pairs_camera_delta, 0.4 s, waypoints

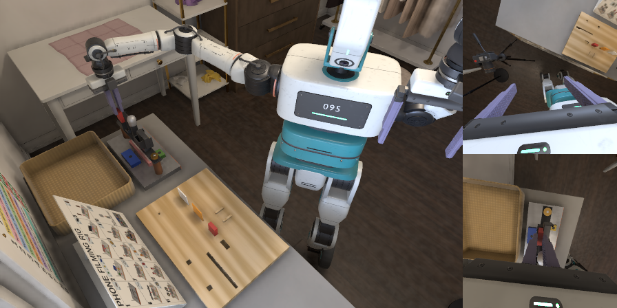R -441 -172 1258, 1 67 75, 77 -48 42, 13. L 403 -23 709, 1 67 75, -95 -23 22, 128. Base. Camera 1052, -1 -67 -75

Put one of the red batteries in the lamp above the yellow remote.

R: position x=+0 y=+6 z=+7 grip=-4 | L: position x=+0 y=+0 z=+0 | base forward=+0 left=+0 turn_left=+0.0
